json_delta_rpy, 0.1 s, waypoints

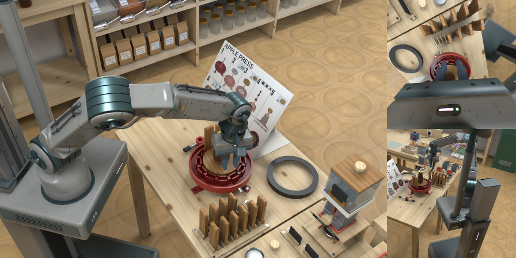R 542 143 1015, 0 0 -100, -86 -50 0, 24. Base. Camera 647 -653 1936, -19 69 -70, 97 26 0

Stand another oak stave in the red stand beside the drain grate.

{"arm": {"position": {"x": 22.9, "y": -37.8, "z": -59.6}, "rotation": {"roll": 0.0, "pitch": -0.1, "yaw": 15.7}}, "base": {"forward": 0.1, "left": 0.0, "turn_left": -0.1}}
